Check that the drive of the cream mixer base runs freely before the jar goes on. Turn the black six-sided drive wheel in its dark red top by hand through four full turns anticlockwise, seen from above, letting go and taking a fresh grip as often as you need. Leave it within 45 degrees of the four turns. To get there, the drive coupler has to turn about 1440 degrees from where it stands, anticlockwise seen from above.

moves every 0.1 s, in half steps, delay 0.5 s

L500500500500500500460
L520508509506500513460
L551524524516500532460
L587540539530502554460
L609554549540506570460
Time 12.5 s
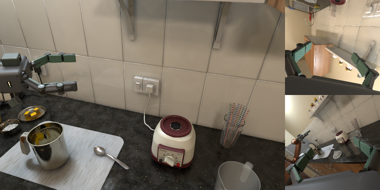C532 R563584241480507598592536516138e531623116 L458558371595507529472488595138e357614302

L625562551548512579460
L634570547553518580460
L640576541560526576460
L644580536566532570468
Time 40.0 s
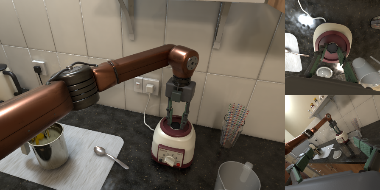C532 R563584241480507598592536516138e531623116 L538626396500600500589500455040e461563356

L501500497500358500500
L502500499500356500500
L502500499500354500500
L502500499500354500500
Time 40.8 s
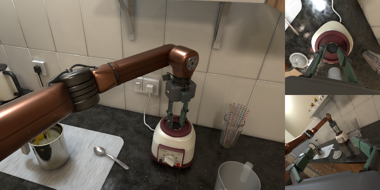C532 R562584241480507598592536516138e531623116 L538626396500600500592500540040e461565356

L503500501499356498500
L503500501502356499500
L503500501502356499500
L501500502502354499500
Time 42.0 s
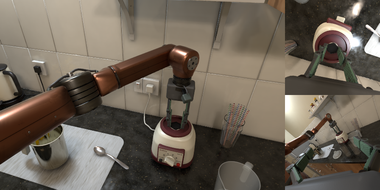C532 R563584241480507598592536516138e530623116 L538626396500600500401500511040e462567355

L498500501500362500500
L498500501500404500500
hold
L500500500500486500500
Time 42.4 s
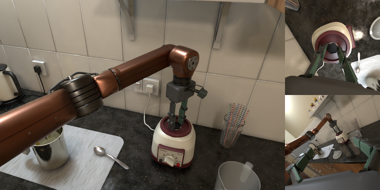C532 R563584241480507598592536516138e531623116 L539626396500600500427500431040e463569355

hold
hold
L500500500500502500513
hold
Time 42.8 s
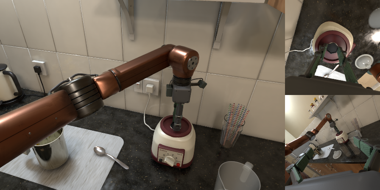C532 R563584241480507598592536516138e531623116 L539626396500600500499500400040e463570354

hold
hold
L499498498
hold
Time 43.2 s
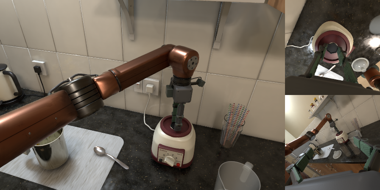C532 R563584241480507598592536516138e531623116 L539626396500600500506500400040e463570354

L499498498500508500500
L500500500500546500500
L500500500500590500500
L500500500500624500500
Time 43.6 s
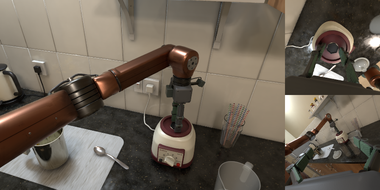C532 R563584241480507598592536516138e531623116 L539626396500600500505500400053e463570354

L498498501500636500500e500498500
L498498501500640500500
L500498500500640500500
L499500498502640499500
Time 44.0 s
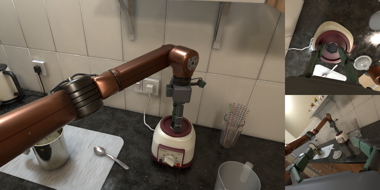C532 R563584241480507598592536516138e531623116 L539626396500600500491500400053e463570354

L499500498502640499500
L497500499502640499500
L500498500500638500500
L502498499500638500500
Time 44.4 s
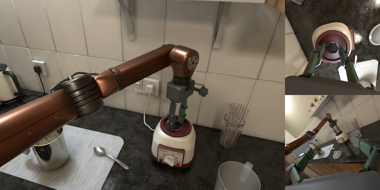C532 R563584241480507598592536516138e531624116 L538626396500600499429500430053e463569355

L502498499500638500500
L500500500500640500500
L498500501500640500500
L498500501500640500500e500500500
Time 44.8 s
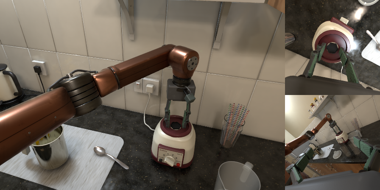C532 R562584241480507598592536516138e531624116 L538626396500600500401500517053e462568355

L500500500500638500500
L500498500500638500500
L499500498500638500500
L500498500500640500500
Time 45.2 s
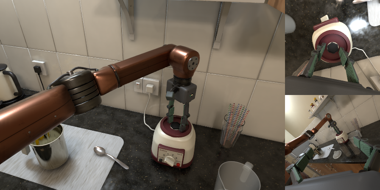C532 R563584241480507598592536516138e531624116 L539626396500600500446500584053e462566355

L500498500500632500500
L500498500500594500500
hold
L499500498500514500500
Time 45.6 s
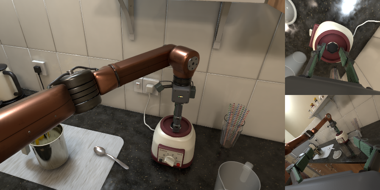C532 R563584241480507598592536516138e531623116 L539626396500600500526500597053e462566356

hold
hold
L500500500500500500482
hold
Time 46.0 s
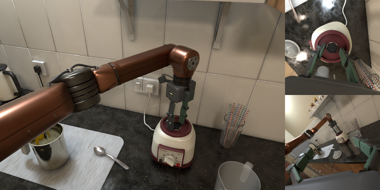C532 R563584241480507598592536516138e531624116 L539625396500600500582500557053e462564356

hold
hold
hold
hold
hold
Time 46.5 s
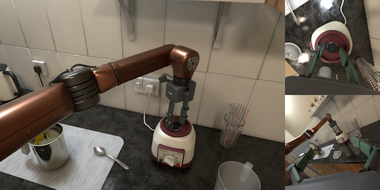C532 R563584241480507598592536516138e531624116 L538626396500600500584500554053e461564356

L500500500500500500491
L500500500500492500500
L500500500500450500500
L500500500500402500500
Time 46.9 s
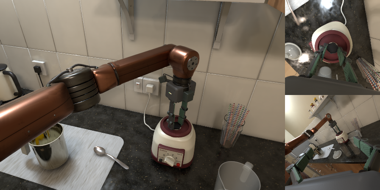C532 R562584241480507598592536516138e531624116 L538626396500600500584500554040e462564356

L500500500500368500500
L500500500500356500500e501512497
L500500500500354500500
L500500500502352499500
L500500500502354499500
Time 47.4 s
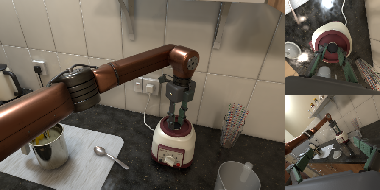C532 R563584241480507598592536516138e531623116 L538626396500600500580500560040e462564356

L500500500502354499500
L500500500500354500500
L500500500500352500500
L500500500500352500500
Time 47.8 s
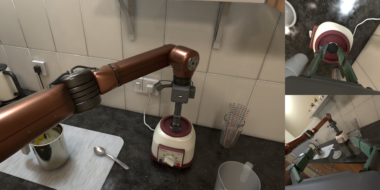C532 R563584241480507598592536516138e531624116 L538626396500600500510500599040e462566355

L500500500501352502500e507512496
L500500500501354502500
L500500500500354500500
L500500500500354500500
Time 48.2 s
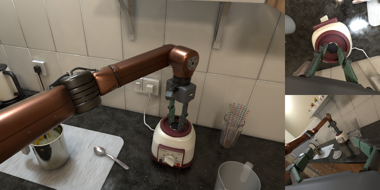C532 R563584241480507598592536516138e531624116 L538626396500600500430500571040e462567355

L500500500500352500500
L500500500500352500500
L500500500500354500500
L500500500500354500500
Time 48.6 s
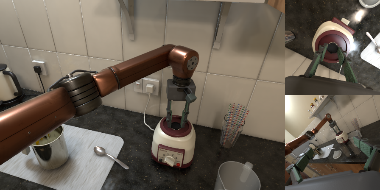C532 R563584241480507598592536516138e531623116 L538626396500600500400500490040e462568355

L500500500500362500500
L500500500500402500500
L500500500500450500500
hold
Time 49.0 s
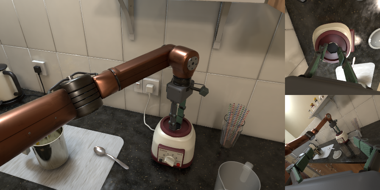C532 R563584241480507598592536516138e531623116 L538626396500600500435500424040e462569355

hold
hold
L500500500500500500523
hold
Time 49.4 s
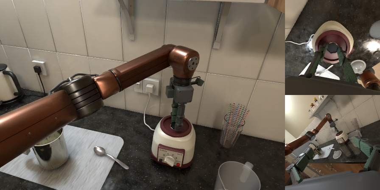C532 R563584241480507598592536516138e531623116 L538626396500600500515500401040e463570354

hold
hold
hold
hold
